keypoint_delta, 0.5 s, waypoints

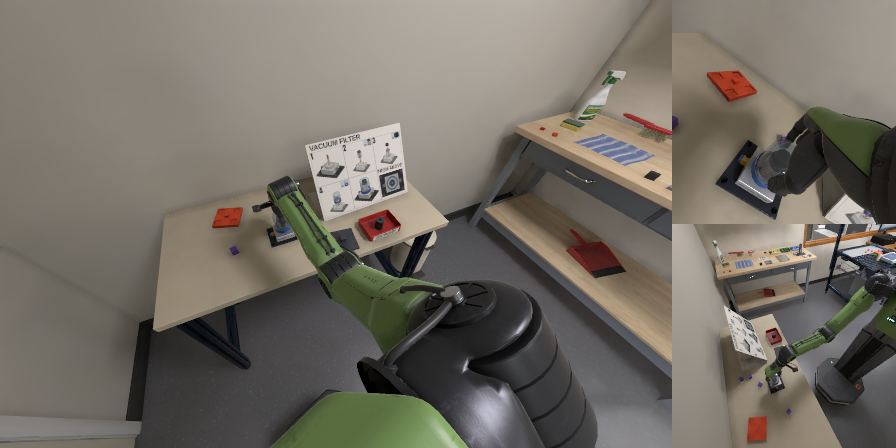R -201 600 573, 0 100 0, -42 0 91, 33, tips 15 13 125, 16 78 125, 7 45 63, -10 42 56. Head -38 48. Camera 1544, 0 74 67, 100 0 0

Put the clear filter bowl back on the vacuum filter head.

R500502500493499513506499485t501515498i501486498m500500500r500500500 E501500
